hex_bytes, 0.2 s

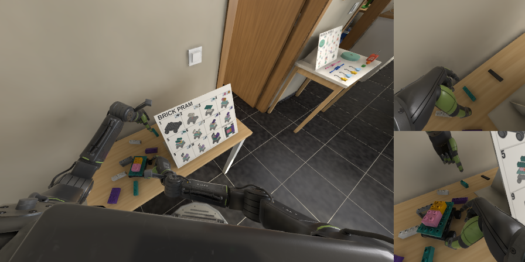R -232 638 242, -74 67 5, 8 1 100, 55, tips 21 -1 124, 14 93 125, 6 44 73, -10 41 65, -22 40 59. L -261 557 458, 26 96 0, 37 -11 -92, 54, tips 15 0 124, 15 -94 125, 7 -43 74, -10 -40 66, -21 -39 60. Base. Camera 1424, 0 81 59, 100 0 0

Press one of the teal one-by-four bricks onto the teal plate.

80080080080080080096D8008008008008008008008008008008008008008008007BC7D38B08B089D680714800800800800800800800800800800800800800800800800800800
